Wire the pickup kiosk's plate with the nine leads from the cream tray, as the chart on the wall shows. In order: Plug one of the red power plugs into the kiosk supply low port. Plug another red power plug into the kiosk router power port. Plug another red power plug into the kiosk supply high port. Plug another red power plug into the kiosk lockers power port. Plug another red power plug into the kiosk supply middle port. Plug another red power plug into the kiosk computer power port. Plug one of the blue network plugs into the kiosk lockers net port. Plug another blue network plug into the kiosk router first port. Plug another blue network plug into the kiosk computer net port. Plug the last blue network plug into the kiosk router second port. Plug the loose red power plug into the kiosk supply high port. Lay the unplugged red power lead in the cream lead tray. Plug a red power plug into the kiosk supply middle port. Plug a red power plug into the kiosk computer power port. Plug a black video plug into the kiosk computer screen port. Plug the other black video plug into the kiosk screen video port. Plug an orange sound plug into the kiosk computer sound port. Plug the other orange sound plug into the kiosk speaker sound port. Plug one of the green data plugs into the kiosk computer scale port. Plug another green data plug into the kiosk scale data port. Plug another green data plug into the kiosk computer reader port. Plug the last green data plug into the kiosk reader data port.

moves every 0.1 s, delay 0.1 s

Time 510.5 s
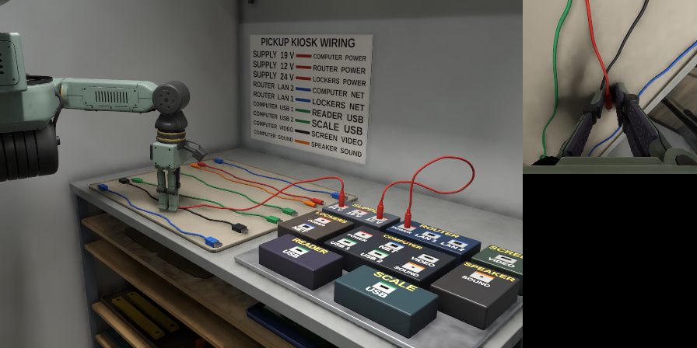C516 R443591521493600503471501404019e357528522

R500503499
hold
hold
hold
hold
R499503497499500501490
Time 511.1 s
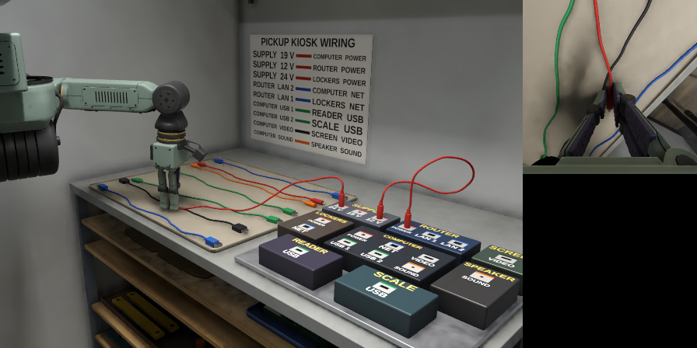C516 R444591521494600503472501404011e357529522

hold
hold
hold
hold
R501495496498498499500
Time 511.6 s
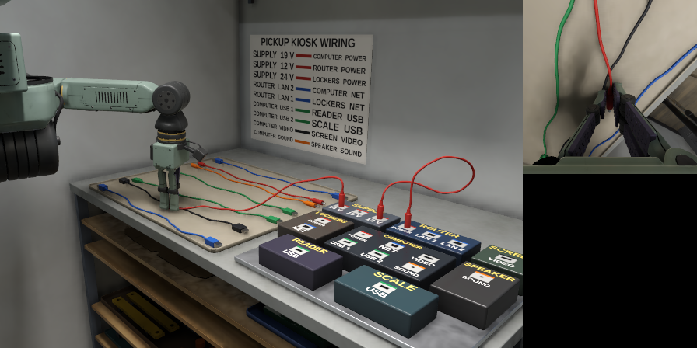C516 R444591521494600504472502404011e357528522

R503486495497495498500
R505475496498491497500
R507467496499489496500
R509460494499488494500
R510456494499488493500
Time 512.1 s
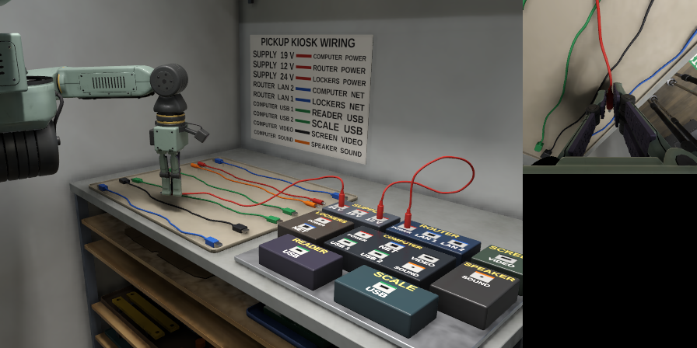C516 R446579518499600500485500401011e357525521

R511452493499487491500
R512450493499486491500
R515451490500486490500
R519454488501487490500
R525462484501487490500
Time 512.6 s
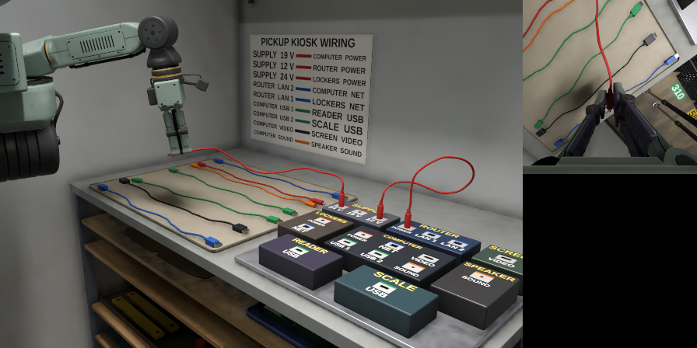C516 R453554514515599502510501400011e355515518

R531467480501487489500
R536473476502488488500
R540476473503488488500e527486507
R542481472503488488500e536493512
R542487472504489488500e543501516
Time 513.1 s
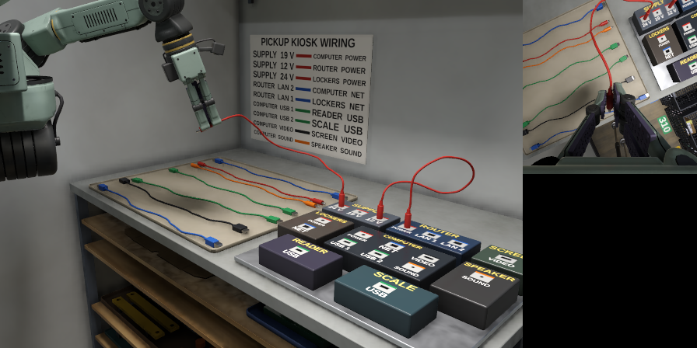C516 R471538502533594512533500405011e365503518

R543492471505490488500e551504516
R543497471505491488500e555504513
R543503471505491489500e557500508
R543506471506492488500e560501504
R541510472507493488500e561505501
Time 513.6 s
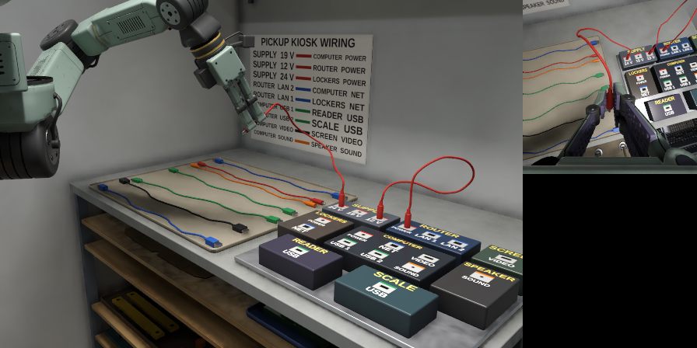C516 R494536487547584527549500413011e392503525

R539513474507493488500e559505496
R533518478508493487500e552503492
R527522483509494487500e547509492
R522527486510494486500e543509491
R518531489511494485500e540504487
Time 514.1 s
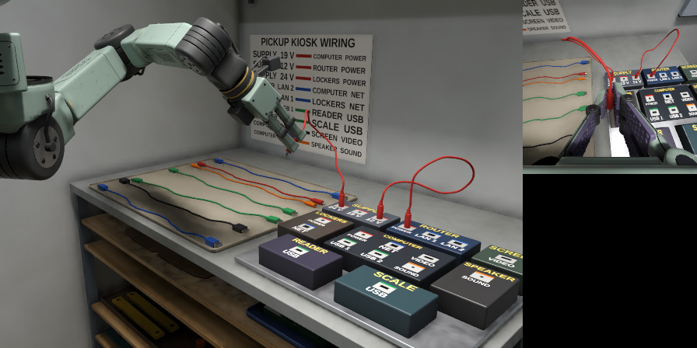C516 R512544475560566545560500420011e422505523

R516531491512495485500
R515531491512495486500
R514529493511496488500e542502476
R513527496510497489500e537501476
R512524501509497490500
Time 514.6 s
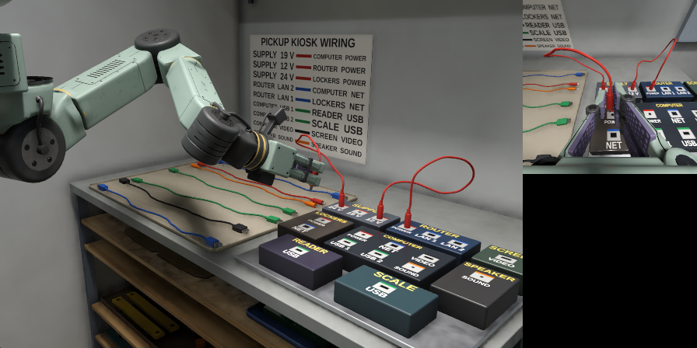C516 R521560471569538561566500425011e444507513

R511521504508498491500
R508517506506499494500
R506513506505500496500
R503507504
R501503501501500499500
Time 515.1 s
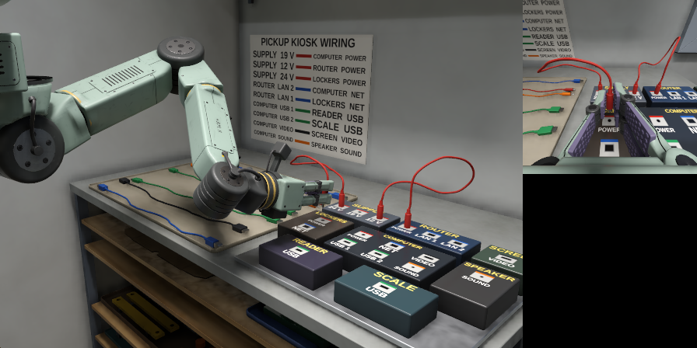C516 R526569473571522567568500427011e456512507

hold
R500500500
hold
R500504500
R499510499e505500496
R499513499e507495492
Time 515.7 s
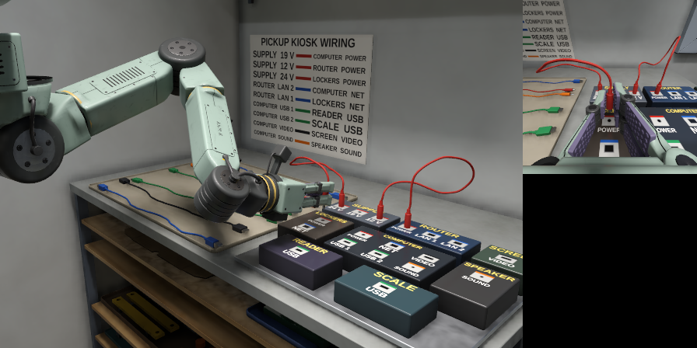C516 R526570473571521567568500427011e457513507

R500510500e506494492
R501507500e503497497
R501505501e501500499
R500504501e501501499
R500503500
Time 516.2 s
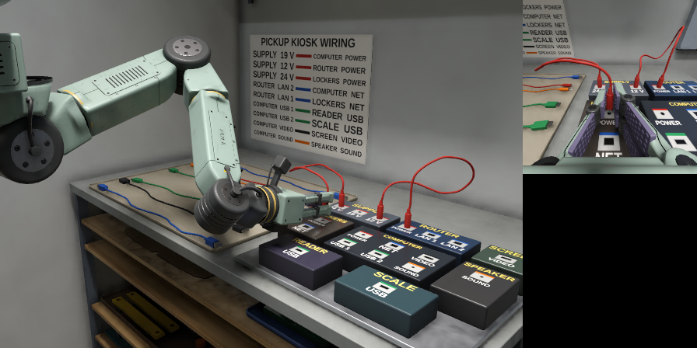C516 R526575473571521567568500427011e459512504

R500503499499500501500
R500504499
R499505499
R497504498
R496503497
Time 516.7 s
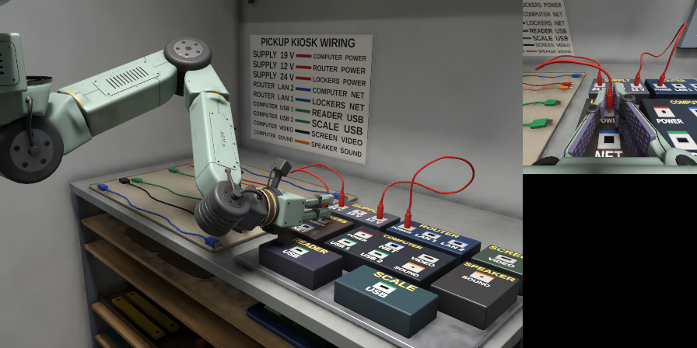C516 R526576473571522567568500427011e460512503

R496503497
hold
hold
hold
R498505499498500502500
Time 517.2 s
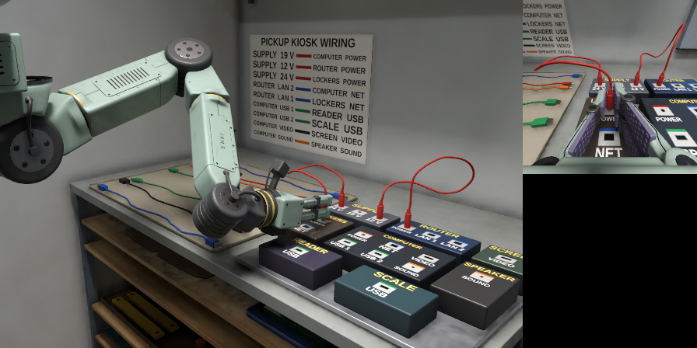C516 R525576472572521567568500427011e460513503

R499507499
R499508499498500503500
R499509499
R499510500
R499511500498501503500
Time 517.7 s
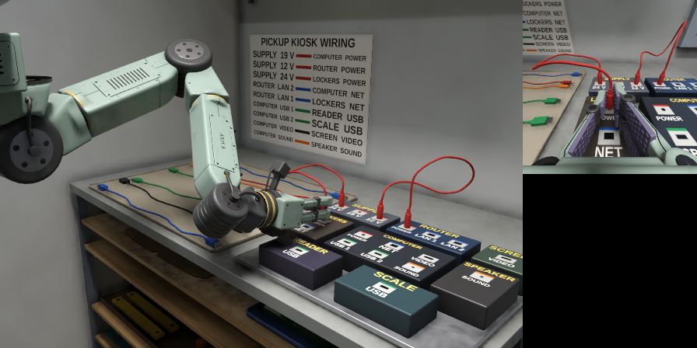C516 R525577472571522567568499427011e460513503

R500512500
R500511500498500503500
hold
hold
R500507500499500502500
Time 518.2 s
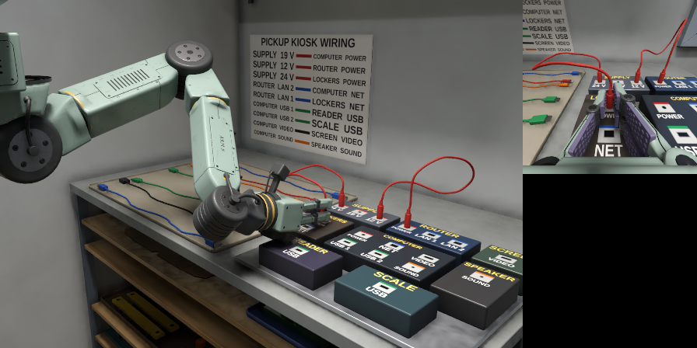C516 R525578472571522567568499427011e460514503

R499503500500500501500
R499501500
R499499500500501501500
hold
R499499499500500500500
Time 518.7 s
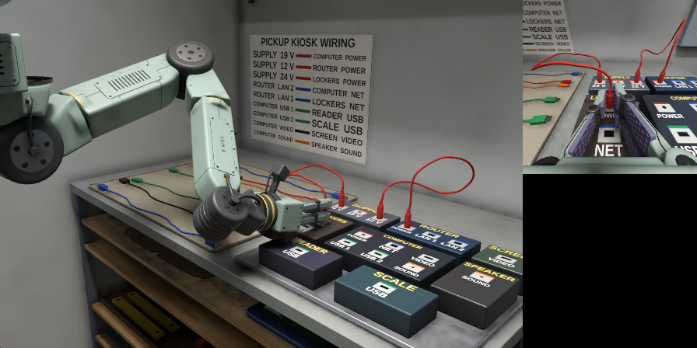C516 R525578472572521566568500427011e460514503

hold
hold
R500500500
R500501500500500500511
hold
hold
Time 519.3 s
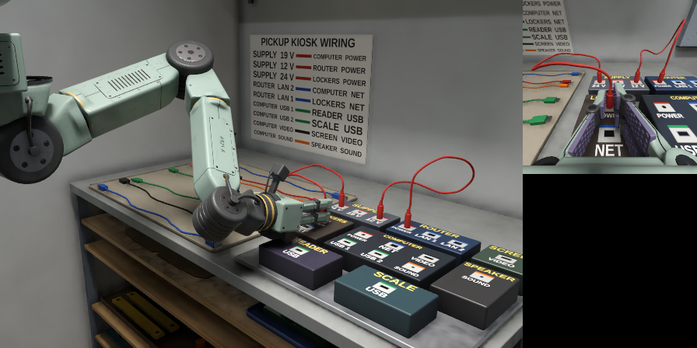C516 R525578472572521566568500427013e460514503

hold
R499500500
R496497497498500502500
R492493493496500504500
R490487491494500507500
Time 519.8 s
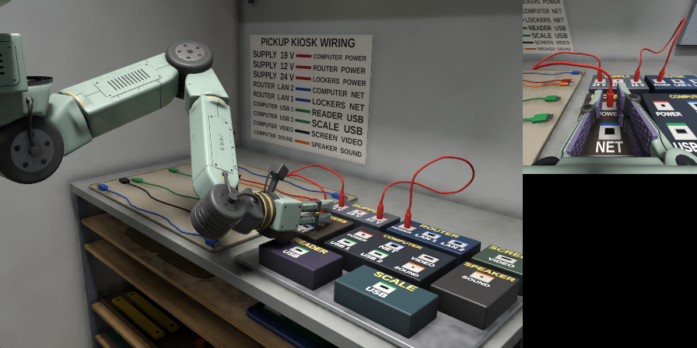C516 R524577471571524566568500427022e460514504

R490482491492499509500
R492475494490498511500e478480511
R495470498489498512500e473478512
R498465501488497513500
R500461504487496513500
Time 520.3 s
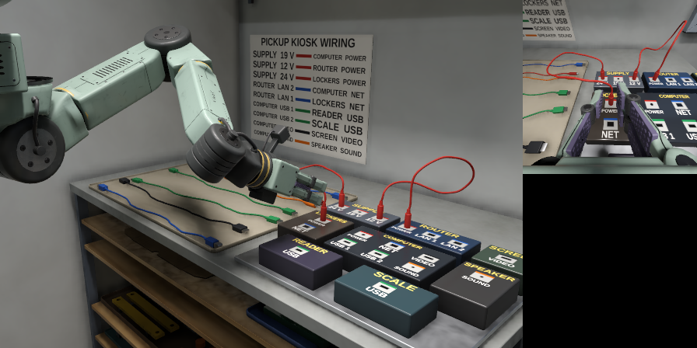C516 R520565468563547562570500428022e450506508

R502458508487495513500
R504455512487494512500
R506456516487492511500
R509459521487491510500
R512469528488490510500
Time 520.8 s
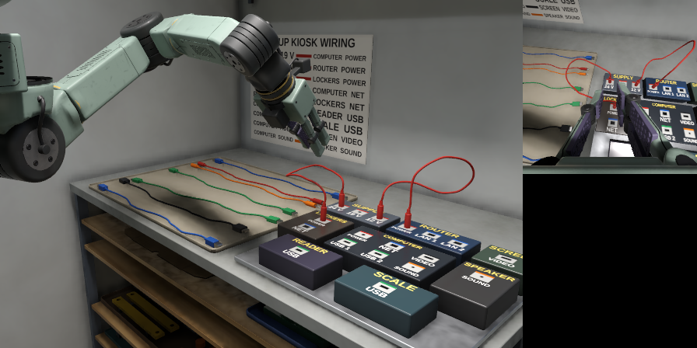C516 R522542474543574552578500437022e439499513

R514478534488490509500
R517488540488489508500
R520496545489489507500
R521502548489489506500
R522503550488489506500
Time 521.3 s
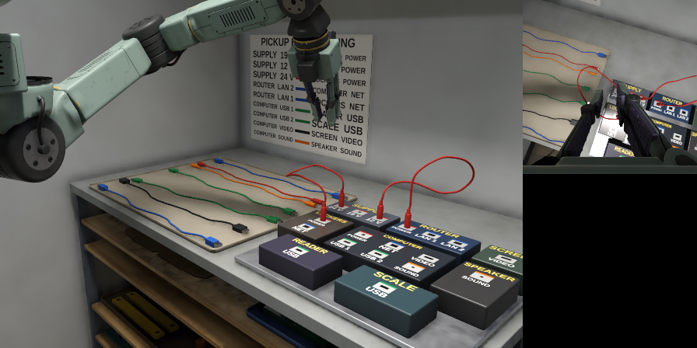C516 R530534495521590539588500453022e440500513

R521505547488490505500
R520508545489489504510
R517516539489489504500
R515525532489490504525
R511536524489490503500
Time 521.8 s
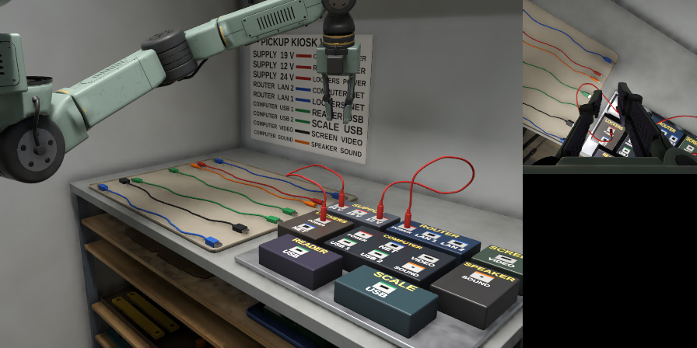C516 R540539518506598519596500471029e450507510

R508545518489489502527
R507550513490490502500
R506550511490491501516
R505546509492492501500
R504541509493493500500
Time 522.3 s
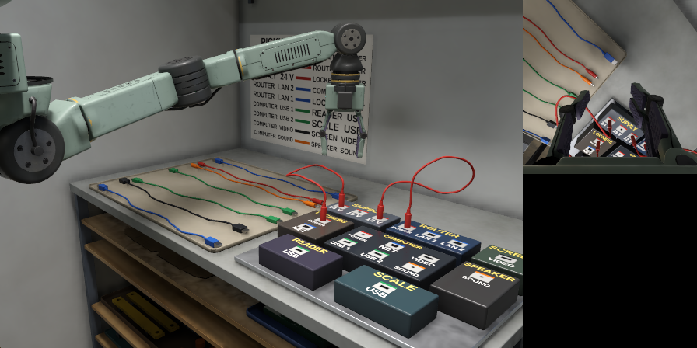C516 R544563526500600499599500489066e457520508

R504533506495494500500
R502524505498496500500
R501513503
hold
hold
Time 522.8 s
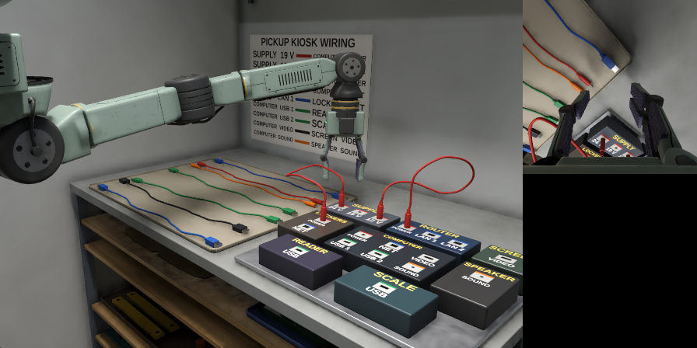C516 R545576529499600493600500496066e459529508

hold
hold
R498500500499495500500
R494500501499491500500
R491500502500487500500
R490500501500485500500
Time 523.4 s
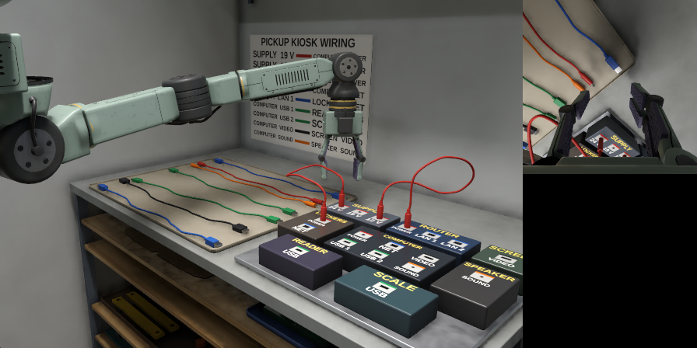C516 R543576529500600493600500505066e458529510

R489500501500483500500
R488500502500483500500e484505513
R488500502500482500500
R488500502499482500500
R488500502499482500500
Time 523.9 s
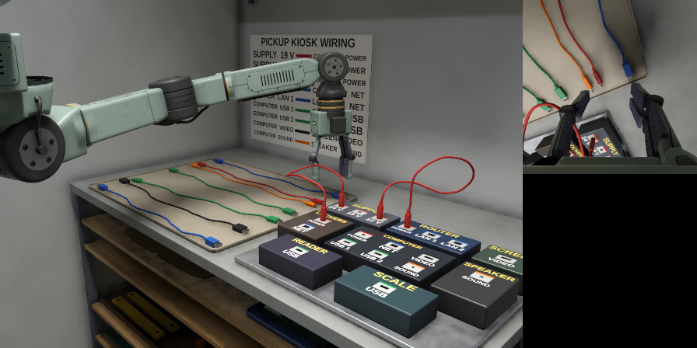C516 R537576530503600494593500536066e449530517

R488500502500482500500
R489500501500482500500
R490500501499484500500
R491500502499487500500
R493500502500489501500
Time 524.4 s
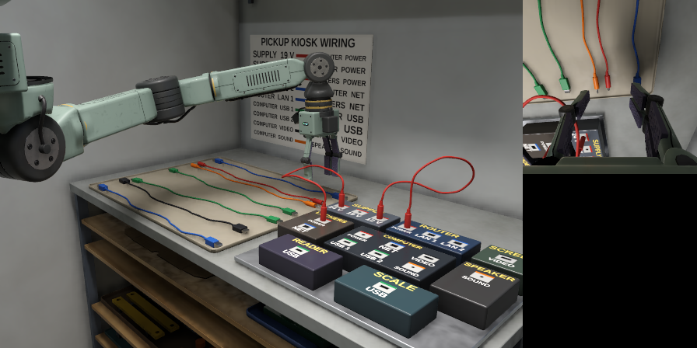C516 R531576531505600494578500563066e441531522

R496500501500494501500
hold
hold
hold
R500504500500500500489
R499509501500500500475
